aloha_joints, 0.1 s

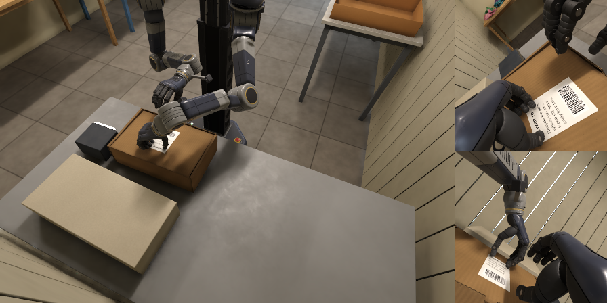R joints -39 4 -27 107 104 70 -114, 430 48 948, 76 -1 -65, 65 0 76, 50, tips 15 14 125, 21 81 126, 4 78 126, -12 80 122, -28 82 109. L joints 19 62 -49 60 75 -90 -63, 562 79 899, 0 3 -100, 0 100 3, 41, tips 15 -19 124, 21 -74 125, 4 -75 125, -12 -75 122, -27 -77 109. Torso joints 552. Base. Camera 986 517 1642, -55 -21 -81, -40 92 4
[0.335, 1.076, -0.854, 1.042, 1.313, -1.567, -1.092, 0.42, 0.015, -0.019, 0.124, 0.021, -0.074, 0.125, 0.004, -0.075, 0.125, -0.012, -0.075, 0.122, -0.027, -0.077, 0.109, -0.673, 0.067, -0.468, 1.875, 1.820, 1.216, -1.991, 0.53, 0.015, 0.014, 0.125, 0.021, 0.081, 0.126, 0.004, 0.078, 0.126, -0.012, 0.080, 0.122, -0.028, 0.082, 0.109, 0.552, 0.000, 0.000, 0.000]

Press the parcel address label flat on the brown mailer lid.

[0.330, 1.076, -0.860, 1.029, 1.308, -1.565, -1.095, 0.46, 0.015, -0.019, 0.124, 0.021, -0.075, 0.125, 0.004, -0.081, 0.128, -0.012, -0.075, 0.122, -0.027, -0.077, 0.109, -0.625, -0.008, -0.428, 1.978, 1.896, 1.149, -2.073, 0.62, 0.015, 0.009, 0.124, 0.021, 0.084, 0.126, 0.004, 0.085, 0.125, -0.012, 0.085, 0.122, -0.028, 0.087, 0.109, 0.552, 0.000, 0.000, 0.000]
